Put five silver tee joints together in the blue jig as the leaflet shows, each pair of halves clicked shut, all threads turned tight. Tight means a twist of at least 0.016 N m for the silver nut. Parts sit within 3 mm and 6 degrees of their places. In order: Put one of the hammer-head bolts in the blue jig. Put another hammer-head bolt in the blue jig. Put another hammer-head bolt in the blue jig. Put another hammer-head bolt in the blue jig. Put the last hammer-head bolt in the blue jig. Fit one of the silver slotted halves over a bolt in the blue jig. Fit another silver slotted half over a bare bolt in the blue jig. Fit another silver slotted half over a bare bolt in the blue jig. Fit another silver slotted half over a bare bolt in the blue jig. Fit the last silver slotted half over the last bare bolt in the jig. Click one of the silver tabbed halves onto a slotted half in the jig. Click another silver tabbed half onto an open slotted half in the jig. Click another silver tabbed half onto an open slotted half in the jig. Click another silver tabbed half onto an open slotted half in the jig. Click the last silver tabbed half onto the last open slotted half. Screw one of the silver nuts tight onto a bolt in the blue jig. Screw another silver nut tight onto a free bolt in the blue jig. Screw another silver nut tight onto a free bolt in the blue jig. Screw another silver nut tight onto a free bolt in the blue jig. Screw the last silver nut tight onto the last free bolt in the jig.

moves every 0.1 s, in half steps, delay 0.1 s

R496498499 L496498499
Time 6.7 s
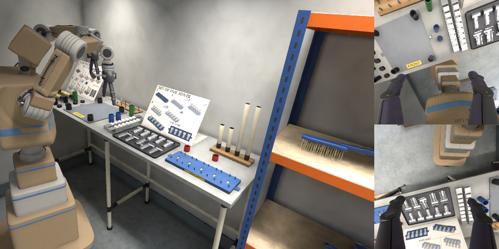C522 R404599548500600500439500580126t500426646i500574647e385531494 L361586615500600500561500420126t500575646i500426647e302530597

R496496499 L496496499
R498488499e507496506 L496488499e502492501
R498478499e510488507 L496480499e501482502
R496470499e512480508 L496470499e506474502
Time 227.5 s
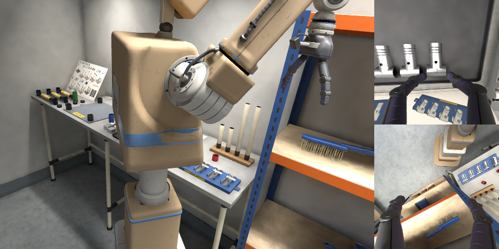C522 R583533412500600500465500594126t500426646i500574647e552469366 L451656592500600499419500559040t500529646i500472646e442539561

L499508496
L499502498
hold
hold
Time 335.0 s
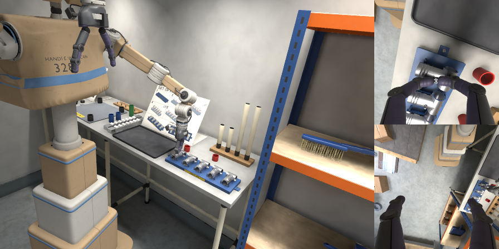C522 R438531418500600500537500593126t500426646i500574647e384466406 L503655523500600500544500590005t500510629i500488629e466560553

L496496501500612500500
L496496501500614500500
L496498501498610499500
L496496499498610499500
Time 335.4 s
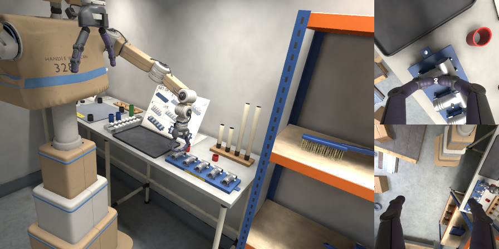C522 R438531418500600500537500593126t500426646i500574647e384466406 L504655523500600500596500527005t500510629i500488629e468557552

L496496501501610498500
L496496501501610498500
L496496501500612500500
L496496501500610500500
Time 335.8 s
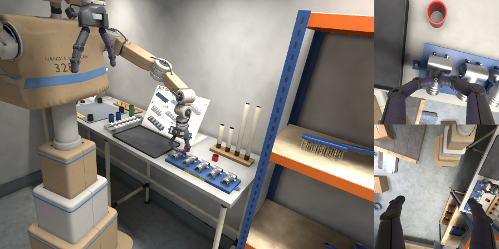C522 R438531418500600500537500593126t500426646i500574647e384466406 L503655523500600500585500447005t500510629i500488629e469554552

L496496501500610500500
L496496501500612500500
L498496499500612500500
L498496501500610500500
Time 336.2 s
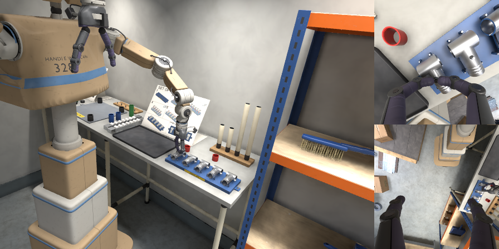C522 R438531418500600500537500593126t500426646i500574647e384466406 L503655523500600500517500402005t500510629i500488629e470551551

L496496501498610499500
L498496501498602499500
L498496501500566500500
L496496501500524500500
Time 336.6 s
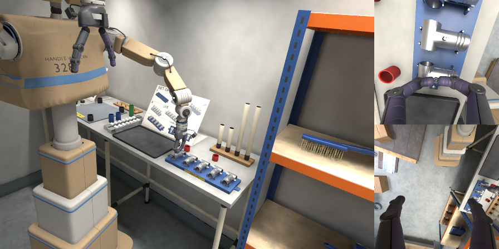C522 R438531418500600500537500593126t500426646i500574647e384466406 L503655523500600500451500413005t500510629i500488629e471547550

hold
hold
L498498501500494500500t500498499i500503499
L498498501500486500500t500499500i500501500
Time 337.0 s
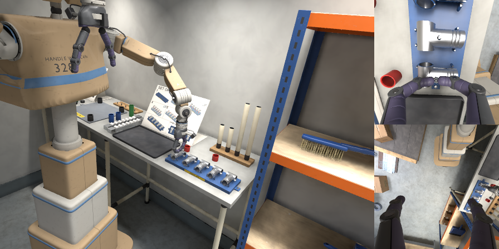C522 R438531418500600500537500593126t500426646i500574647e384466406 L503655523500600500450500413005t500510629i500488629e471547550

L496496501500462500500t500501500i500499500
L496494501500436500500t500503500i500497500
L496494501500412500500t500504500i500496500
L498494501501398498500
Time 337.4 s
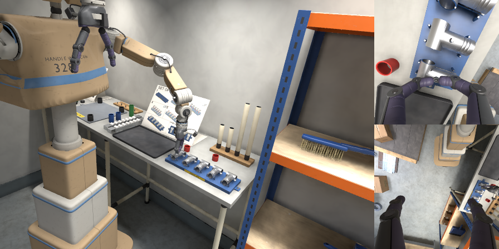C522 R438531418500600500537500593126t500426646i500574647e384466406 L503654523500600500492500400010t500513629i500486629e471549551

L495494503500388500500t500504500
L496496501500388500500i500499501
L496498501502388501500t500502500
L496496501502388501500
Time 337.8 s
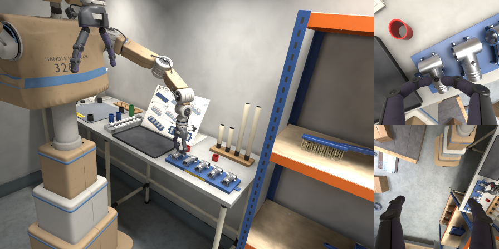C522 R438531418500600500537500593126t500426646i500574647e384466406 L503654523500600500569500428016t500516629i500484630e470553552

L496496501500390500500
L494496500500390500500
L494496500500392500500
L496496501500386500500
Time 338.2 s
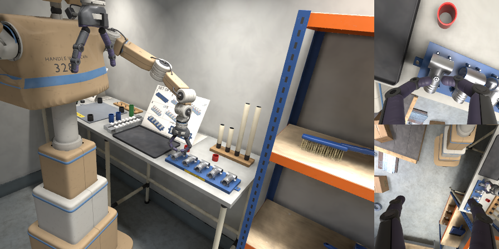C522 R438531418500600500537500593126t500426646i500574647e384466406 L503654523500600500600500501017t500517630i500484630e468556553

L496498501500386500500
L496496499500392500500
L496496499500388500500
L496496501500390500500
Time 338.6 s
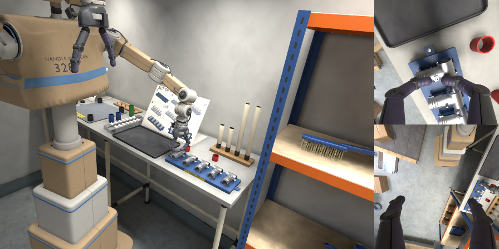C522 R438531418500600500537500593126t500426646i500574647e384466406 L504654523500600500566500575017t500517630i500484630e467559554

L496496501500388500500
L496496501502390501500
L494496500500390500500
L494496498500388500500
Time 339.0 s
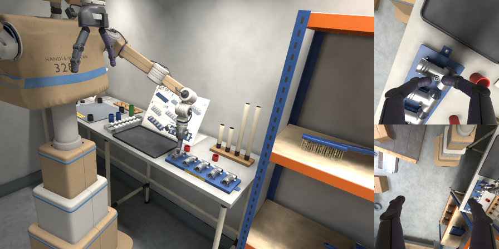C522 R438531418500600500537500593126t500426646i500574647e384466406 L503654523500600500487500599016t500517630i500484630e465562554

L496496499500390500500
L494498500500390500500
L496498501500390500500
L496498501500392500500
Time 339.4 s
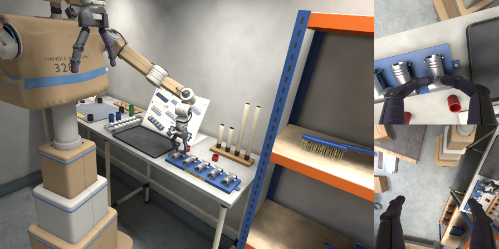C522 R438531418500600500537500593126t500426646i500574647e384466406 L503654523500600500418500557016t500517630i500484630e464565554

L498500501500390500500e498504493
L496500501500396500500
L496498499501434498500
L496496499
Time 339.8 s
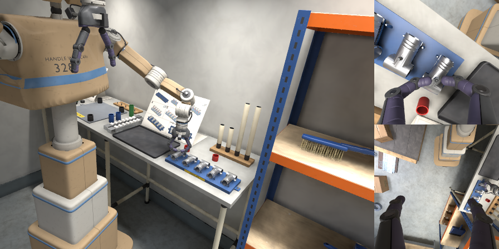C522 R438531418500600500537500593126t500426646i500574647e384466406 L503655523500600500400500492016t500517630i500484630e463567554

L496496499500496500500
hold
hold
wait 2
L496496501500506500500t500495500i500505500
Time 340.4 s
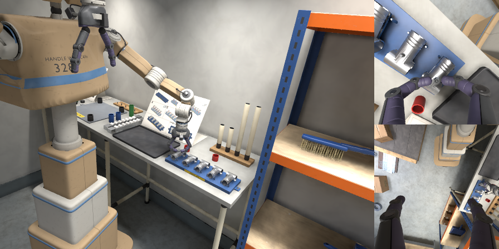C522 R438531418500600500537500593126t500426646i500574647e384466406 L503655523500600500400500490016t500517630i500484630e463567554

L496496501500514500500
L496496501500536500500
L496496501501564498500t500497500i500504500
L498496501501590498500t500501500i500501500
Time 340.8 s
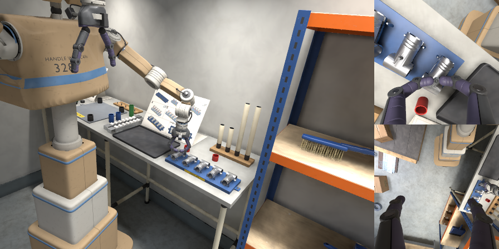C522 R438531418500600500537500593126t500426646i500574647e384466406 L503655523500600500401500510008t500512630i500488630e463566554

L498496501500604500500t500499499i500504498
L496496501500608500500t500498498i500505497
L496496501500610500500
L496496501500614500500t500496499i500505498
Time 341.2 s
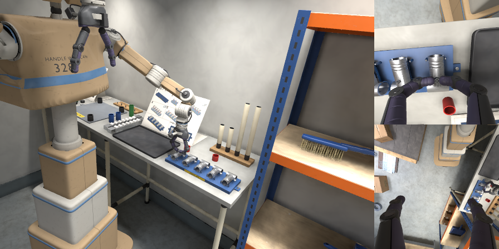C522 R438531418500600500537500593126t500426646i500574647e384466406 L503655523501600500436500577007t500512629i500489630e464564554

L496494501500610500500
L495494503500610500500t500497499
L496496501500612500500t500497498i500505498
L496496501500612500500
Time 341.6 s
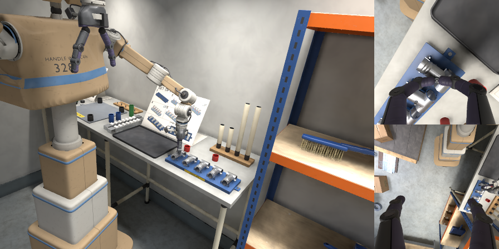C522 R438531418500600500537500593126t500426646i500574647e384466406 L503655523501600500514500599005t500512630i500490630e466561554

L496496501500612500500
L498496501500612500500
L498496501500614500500
L496496501500610500500
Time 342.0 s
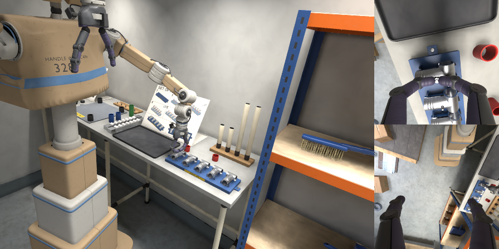C522 R438531418500600500537500593126t500426646i500574647e384466406 L503655523500600500583500556005t500511629i500490630e467558553

L496496501500610500500
L496496501500612500500
L496496499500610500500
L496496501500610500500
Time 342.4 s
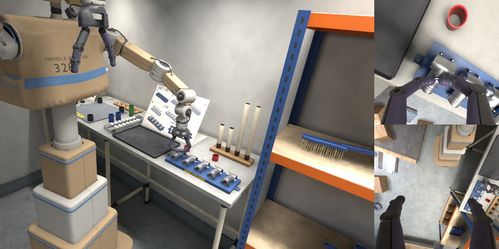C522 R438531418500600500537500593126t500426646i500574647e384466406 L503655523500600500597500475005t500511629i500490630e469555552

L496496501500610500500
L496496501500612500500
L496496499498610499500e507478490
L498496501498610499500
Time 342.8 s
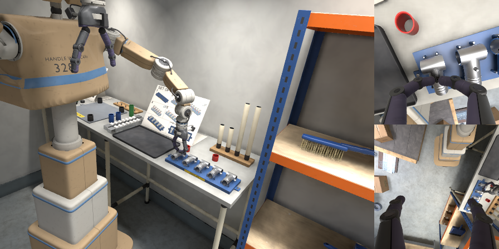C522 R438531418500600500537500593126t500426646i500574647e384466406 L503655523500600500547500412005t500511629i500490630e470551551

L498496501500610500500
L498496501500612500500
L496496501500604500500
L496496501500564500500
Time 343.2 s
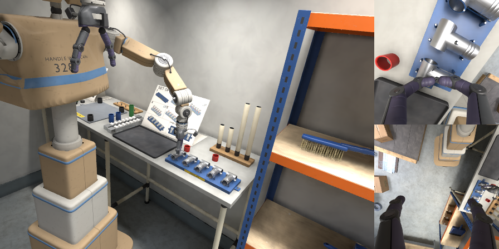C522 R438531418500600500537500593126t500426646i500574647e384466406 L503655523500600500467500406005t500511629i500490630e471547549

hold
hold
L498496501499500498500
hold
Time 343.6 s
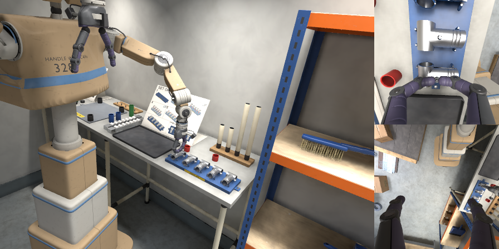C522 R438531418500600500537500593126t500426646i500574647e384466406 L503655523500600500449500414005t500511629i500490630e472546549

L498496501500500500500
hold
hold
L496498501
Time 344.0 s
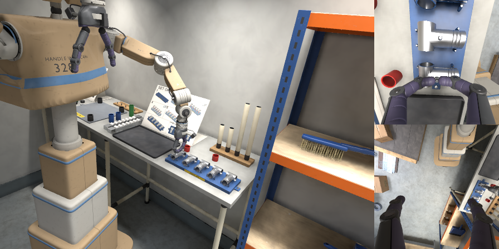C522 R438531418500600500537500593126t500426646i500574647e384466406 L503655523500600500449500414005t500511629i500490630e472546549

Lt500498499
L496498501500496500500t500499500i500502500
L496498501500486500500t500501500i500499500
L496496499500462500500t500503500i500497500
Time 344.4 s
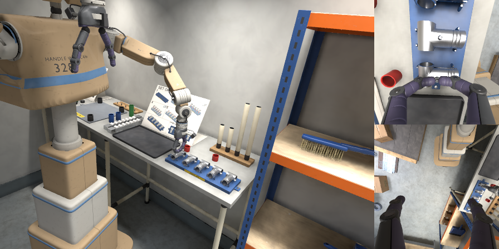C522 R438531418500600500537500593126t500426646i500574647e384466406 L503655523500600500451500413005t500511629i500490630e471546549

L496494499500436500500t500505500i500495500
L498494501500412500500
L498494501500396500500i500496500
L496494501501390498500
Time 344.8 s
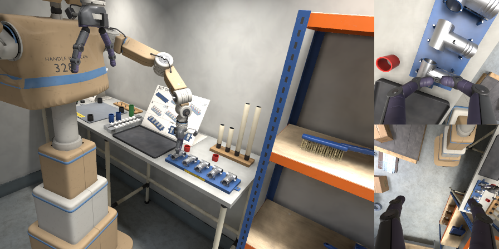C522 R438531418500600500537500593126t500426646i500574647e384466406 L503654523500600500502500400014t500516629i500486630e471549551

L496496501502388501500t500501501
L496496501500390500500
L494496500500388500500
L496496501500390500500
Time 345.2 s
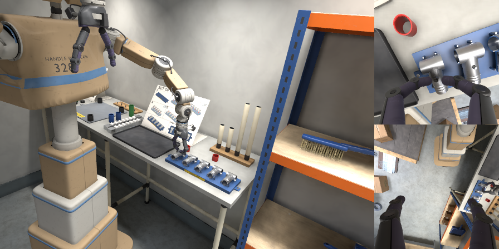C522 R438531418500600500537500593126t500426646i500574647e384466406 L503654523500600500576500435017t500517630i500484630e470553553

L498496501500388500500
L496498501502390501500
L494498500502390501500
L494496498500390500500
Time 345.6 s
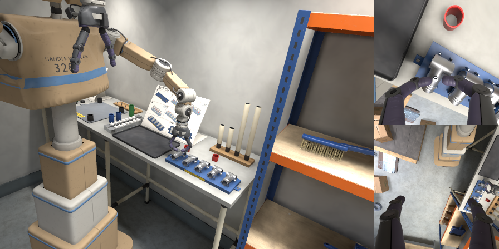C522 R438531418500600500537500593126t500426646i500574647e384466406 L504654523500600500599500512017t500517630i500484630e468556553

L496496501500388500500
L496496501500388500500
L496496501500388500500
L496496501502388501500
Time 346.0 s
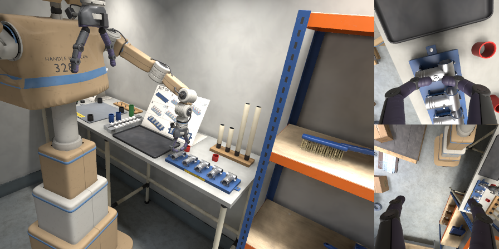C522 R438531418500600500537500593126t500426646i500574647e384466406 L503654523500600500557500582017t500517630i500484630e467560553

L496496499502390501500
L494496500500388500500
L494496500501390498500
L496496501501390498500
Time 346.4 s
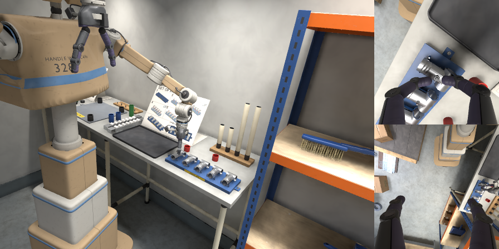C522 R438531418500600500537500593126t500426646i500574647e384466406 L503654523500600500478500598017t500517630i500484630e465562554

L496496499500388500500
L496498501500390500500
L496500501500388500500
L496500501500390500500
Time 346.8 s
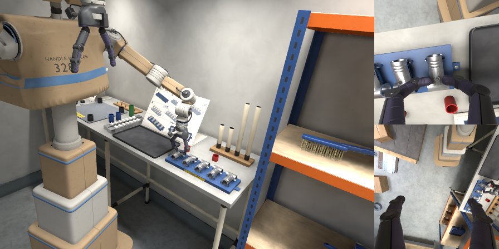C522 R438531418500600500537500593126t500426646i500574647e384466406 L503654523500600500413500549017t500517630i500484630e464565554

L496500499501396498500
L496498499501434498500
L496496499500478500500
hold
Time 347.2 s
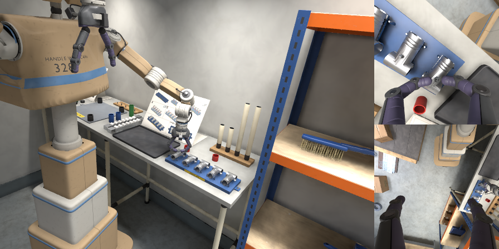C522 R438531418500600500537500593126t500426646i500574647e384466406 L503655523500600500400500491017t500517630i500484630e462567554

hold
hold
hold
Lt500495500i500504500
hold
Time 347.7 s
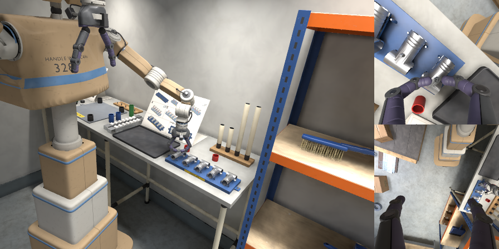C522 R438531418500600500537500593126t500426646i500574647e384466406 L503655523500600500400500491016t500516630i500484630e462567554

Lt500495500i500504500
Lt500496500i500504500
Li500504500
Lt500502500i500501500
Lt500499498i500504497
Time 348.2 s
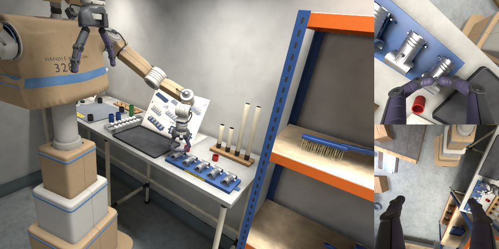C522 R438531418500600500537500593126t500426646i500574647e384466406 L503655523500600500400500491006t500511630i500488631e462567554

Lt500496496i500508495
Lt500494496i500509494
L496496501i500508496
L496496501500506500500t500494497i500509496
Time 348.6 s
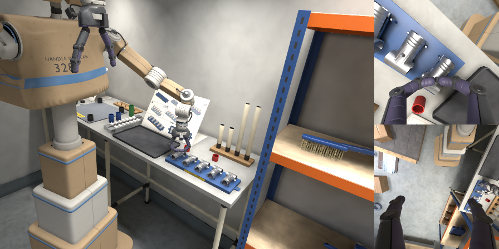C522 R438531418500600500537500593126t500426646i500574647e384466406 L503655523500600500400500491005t500511629i500490629e462567554

L496496501500516500500
L496496501500540500500
L496496501501574498500t500493497i500510495
L496496501500598500500
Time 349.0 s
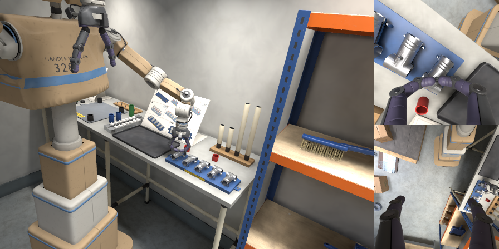C522 R438531418500600500537500593126t500426646i500574647e384466406 L503655523500600500401500513005t500511629i500490630e463566554

L498496501500602500500
L498498501498602499500
L496498501498604499500
L496498501500604500500
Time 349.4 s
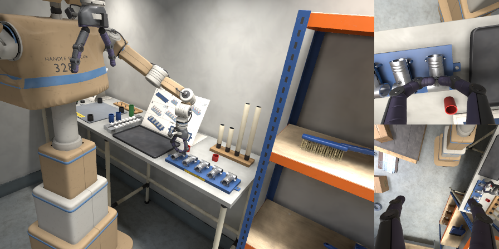C522 R438531418500600500537500593126t500426646i500574647e384466406 L503655523500600500438500578005t500511629i500490630e464564554

L498496501500602500500
L496496501500602500500
L495498503500604500500
L496498501500604500500
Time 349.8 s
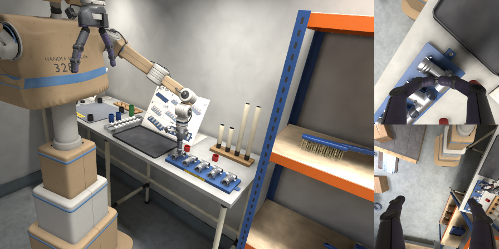C522 R438531418500600500537500593126t500426646i500574647e384466406 L503655523500600500510500599005t500511629i500490630e466561553

L496496501500604500500
L496496501500604500500e507482490
L496498501500604500500
L496496501500604500500
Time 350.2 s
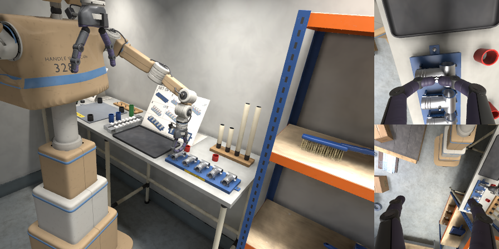C522 R438531418500600500537500593126t500426646i500574647e384466406 L503655523500600500577500564005t500511629i500490630e467558552

L496496501500604500500
L496498501500602500500
L498496499498604499500
L496496501498604499500
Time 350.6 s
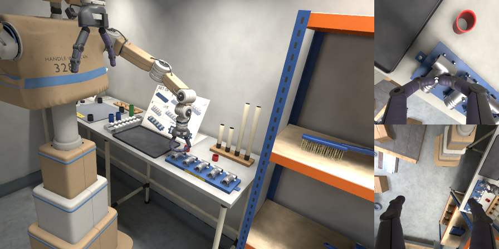C522 R438531418500600500537500593126t500426646i500574647e384466406 L503655523500600500600500492005t500511629i500490630e469555552

L496496501500604500500
L496498501501600498500
L498498501500604500500
L498496501500602500500
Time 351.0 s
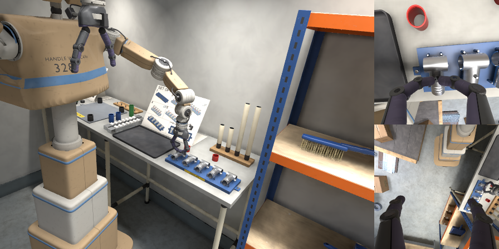C522 R438531418500600500537500593126t500426646i500574647e384466406 L503655523500600500566500425005t500511629i500489630e470552551

L498496501498604499500
L498496501498602499500
L496496501500602500500
L496498501500594500500
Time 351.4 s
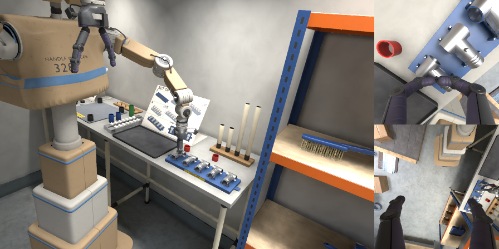C522 R438531418500600500537500593126t500426646i500574647e384466406 L503655523500600500493500400005t500511630i500490630e471548550

L498496501500580500500
L498496501500566500500
L498498501500558500500
L498498501500542500500
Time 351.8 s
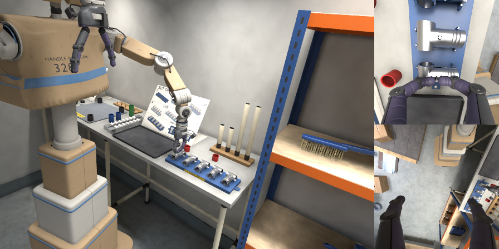C522 R438531418500600500537500593126t500426646i500574647e384466406 L503655523500600500440500420004t500511630i500490630e471546549

L496496501500520500500
hold
hold
L498498501500494500500t500496497i500508495
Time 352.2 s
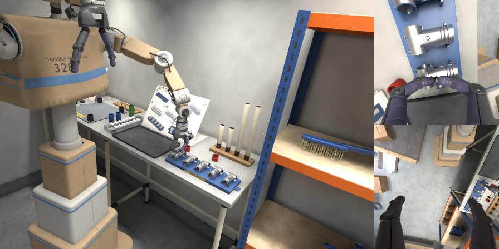C522 R438531418500600500537500593126t500426646i500574647e384466406 L503655523500600500429500429004t500511630i500490630e472545548

L498496501500486500500t500499499i500503498
L496496501501462498500t500501500i500499500
L496494501501436498500t500503500i500496500
L496494501500416500500t500505500i500494500
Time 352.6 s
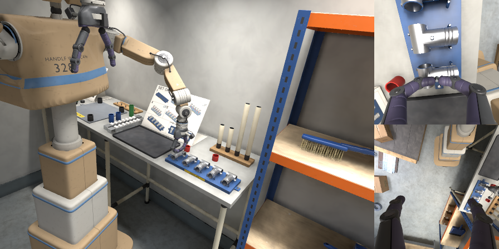C522 R438531418500600500537500593126t500426646i500574647e384466406 L503655523500600500445500417005t500511630i500490630e472546549

L498494501500402500500t500505500
L498494499500396500500
L496496501500396500500
L496496501500398500500i500499501
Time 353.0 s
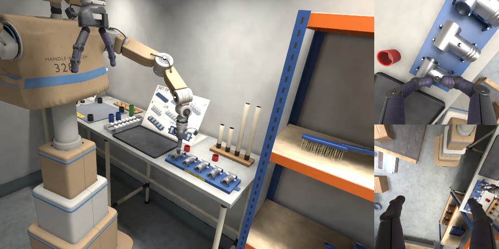C522 R438531418500600500537500593126t500426646i500574647e384466406 L504654523500600500514500401016t500517630i500484630e471550551

L494496500500398500500
L494498500500396500500
L496498501501396498500
L496496501502398501500
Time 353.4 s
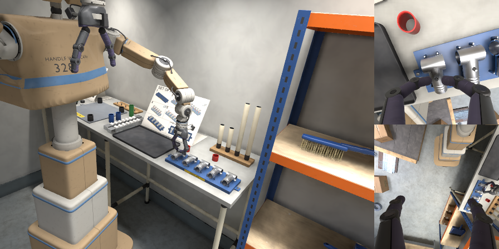C522 R438531418500600500537500593126t500426646i500574647e384466406 L503654523500600499580500439017t500517630i500484631e469553553

L496496501500398500500
L496496499500398500500
L496496501500398500500
L496496501500398500500
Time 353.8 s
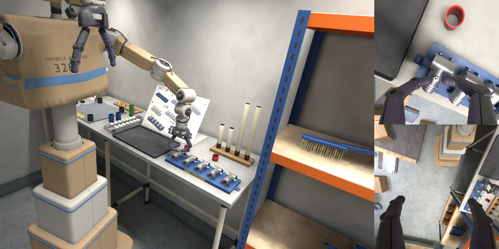C522 R438531418500600500537500593126t500426646i500574647e384466406 L504654523500600500599500512017t500517630i500484631e468557553

L496496501500398500500
L494496500500396500500
L496498499500398500500
L496498501500398500500
